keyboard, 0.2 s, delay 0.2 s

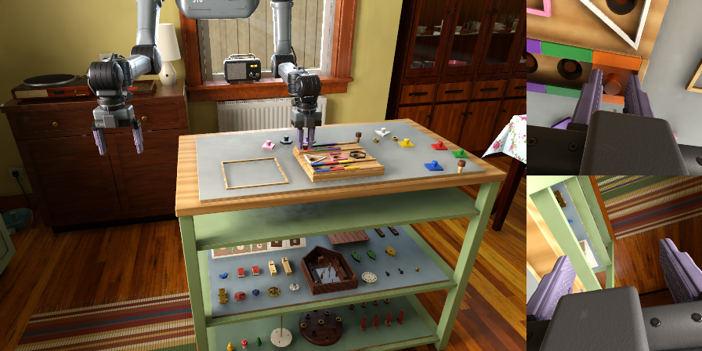R -414 396 955, 0 100 0, -100 0 -6, 94. L 143 479 1177, 0 100 0, -98 0 -19, 27. Base. Camera 542, 0 45 89, 100 1 0

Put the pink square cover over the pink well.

L> a22 r15 w17 e3 z3
